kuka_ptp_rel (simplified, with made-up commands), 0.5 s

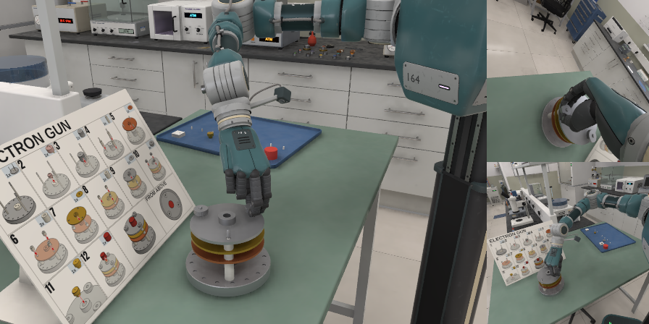R joints 89 42 -103 108 99 -42 -23, 474 1 119, 0 1 -100, 15 99 1, 14, tips 14 29 124, 24 55 125, 6 60 125, -10 41 57, -22 41 52. Torso joints 755. Base. Camera 805 635 523, -40 -82 -41, -90 44 -1

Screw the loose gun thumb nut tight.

PTP_REL {A1 0.26, A2 0.95, A3 -1.82, A4 5.08, A5 -19.14, A6 2.32, A7 28.44}
GRIP(0.0)
SET_thumb({thumb_x 3.1, thumb_y 7.1, thumb_z -3.3})
SET_index({index_x -1.0, index_y -2.9, index_z -1.0})
SET_middle({middle_x -0.3, middle_y -4.3, middle_z -2.1})
SET_ring({ring_x 0.1, ring_y 2.4, ring_z -1.3})
SET_little({little_x -0.2, little_y 0.7, little_z -1.2})
SET_torso({t1 6.5})
